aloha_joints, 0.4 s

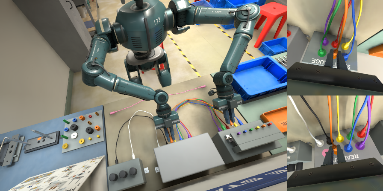R joints 97 15 -118 86 -129 57 -87, 621 -47 899, 69 0 -73, 1 100 0, 12. L joints 102 44 -125 96 -135 42 -99, 623 252 899, 70 1 -71, -1 100 1, 12. Torso joints 367. Base. Camera 781 -130 1538, -57 3 -82, 25 96 -14
[1.786, 0.772, -2.185, 1.676, -2.349, 0.736, -1.735, 0.11, 1.701, 0.256, -2.051, 1.497, -2.257, 0.997, -1.523, 0.11, 0.367, 0.000, 0.000, 0.000]

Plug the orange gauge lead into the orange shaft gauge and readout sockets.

[1.783, 0.758, -2.184, 1.649, -2.332, 0.719, -1.755, 0.00, 1.697, 0.248, -2.049, 1.467, -2.246, 0.985, -1.542, 0.00, 0.367, 0.000, 0.000, 0.000]
